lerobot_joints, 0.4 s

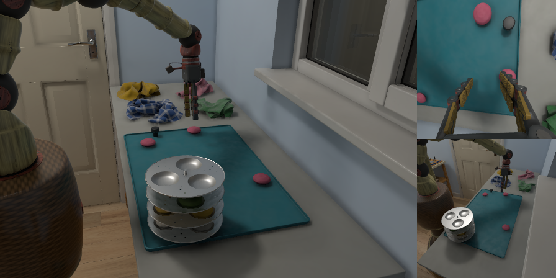R joints -20 20 56 44 -11 66 38, 664 183 110, -4 -20 -98, 22 95 -20, 66. Torso joints 181. Base. Camera 94 -964 617, 44 79 -43, 88 -48 3
{"j1.pos": -20.1, "j2.pos": 20.1, "j3.pos": 55.6, "j4.pos": 44.4, "j5.pos": -10.7, "j6.pos": 66.3, "j7.pos": 38.2, "grip.pos": 50, "t1.pos": 181.5, "forward.pos": 0.0, "left.pos": 0.0, "turn_left.pos": 0.0}

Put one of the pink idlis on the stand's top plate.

{"j1.pos": -19.0, "j2.pos": 23.4, "j3.pos": 55.4, "j4.pos": 42.1, "j5.pos": -0.3, "j6.pos": 58.6, "j7.pos": 31.1, "grip.pos": 50, "t1.pos": 181.5, "forward.pos": -0.1, "left.pos": 0.2, "turn_left.pos": 0.0}
